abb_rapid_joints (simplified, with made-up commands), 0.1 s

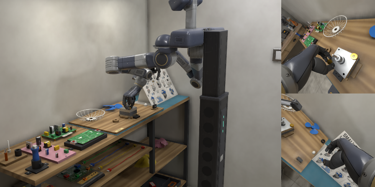R joints 68 41 -60 129 43 -101 13, 407 -237 1041, 0 0 -100, 98 21 0, 29, tips 15 25 124, 24 69 125, 6 69 125, -10 41 66, -21 39 59. L joints 8 79 -110 97 61 -105 156, 405 80 909, -1 0 -100, -46 -89 0, 16, tips 24 -31 123, 24 -64 125, 5 -60 124, -10 -42 56, -22 -41 51. Torso joints 637. Base. Camera -680 1646 1476, 52 -82 -24, -85 -53 -2
T_ROB_R: MoveAbsJ [67.8,40.7,-59.9,128.5,43.5,-100.9,13.3], v10, fine, tool0;
T_ROB_R: g_MoveTo 28.8;
T_ROB_R: Set_thumb [14.9,25.0,124.3];
T_ROB_R: Set_index [23.7,68.6,125.3];
T_ROB_R: Set_middle [6.2,69.0,125.4];
T_ROB_R: Set_ring [-9.6,40.7,65.8];
T_ROB_R: Set_little [-21.0,39.5,59.4];
T_ROB_L: MoveAbsJ [8.4,79.3,-110.4,96.9,61.2,-105.2,155.7], v10, fine, tool0;
T_ROB_L: g_MoveTo 15.7;
T_ROB_L: Set_thumb [24.1,-31.3,123.1];
T_ROB_L: Set_index [24.3,-64.3,125.2];
T_ROB_L: Set_middle [5.0,-59.8,124.1];
T_ROB_L: Set_ring [-9.7,-41.9,56.1];
T_ROB_L: Set_little [-21.8,-41.5,50.7];
Set_torso [636.6];
Set_base [0.0,0.0,0.0];

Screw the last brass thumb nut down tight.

T_ROB_R: g_MoveTo 28.9;
T_ROB_R: Set_thumb [15.0,25.2,124.4];
T_ROB_R: Set_index [23.6,68.1,126.0];
T_ROB_R: Set_middle [6.2,69.4,125.4];
T_ROB_R: Set_ring [-9.6,40.8,65.4];
T_ROB_R: Set_little [-21.7,39.5,59.5];
T_ROB_L: MoveAbsJ [8.4,79.3,-110.6,96.9,61.1,-105.1,155.4], v10, fine, tool0;
T_ROB_L: g_MoveTo 14.5;
T_ROB_L: Set_thumb [15.2,-31.8,124.1];
T_ROB_L: Set_index [23.3,-59.8,125.2];
T_ROB_L: Set_middle [6.0,-62.3,125.1];
T_ROB_L: Set_ring [-9.7,-39.9,66.2];
T_ROB_L: Set_little [-20.8,-39.5,59.7];
Set_base [-0.2,0.0,0.0];
